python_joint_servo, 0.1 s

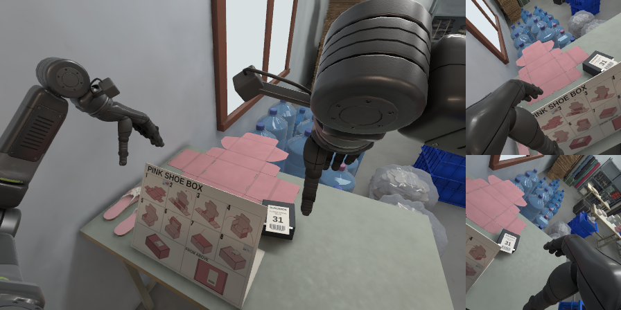R joints 108 10 -71 109 76 -110 93, 367 42 460, 0 0 -100, 100 0 0, 96, tips 15 -12 123, 21 106 124, 4 106 125, -13 107 122, -28 104 102. L joints 30 69 10 102 81 -101 14, 391 457 381, -12 -19 -98, -99 5 11, 96, tips 15 12 123, 21 -106 124, 4 -106 125, -13 -107 122, -28 -104 102. Torso joints 368. Base. Head 26 35. Camera 72 42 697, 74 36 -57, 44 -90 0
right.servo_j([1.888, 0.178, -1.246, 1.902, 1.335, -1.916, 1.629])
right.gripper.move(0.096)
right.move_thumb(0.015, -0.012, 0.123)
right.move_index(0.021, 0.106, 0.124)
right.move_middle(0.004, 0.106, 0.125)
right.move_ring(-0.013, 0.107, 0.122)
right.move_little(-0.028, 0.104, 0.102)
left.servo_j([0.520, 1.205, 0.177, 1.774, 1.416, -1.759, 0.240])
left.gripper.move(0.096)
left.move_thumb(0.015, 0.012, 0.123)
left.move_index(0.021, -0.106, 0.124)
left.move_middle(0.004, -0.106, 0.125)
left.move_ring(-0.013, -0.107, 0.122)
left.move_little(-0.028, -0.104, 0.102)
torso.move(0.368)
base.move(0.000, 0.000, 0.000)
head.move(0.457, 0.606)

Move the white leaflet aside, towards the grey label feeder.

left.servo_j([0.665, 1.159, -0.016, 1.690, 1.448, -1.752, 0.263])
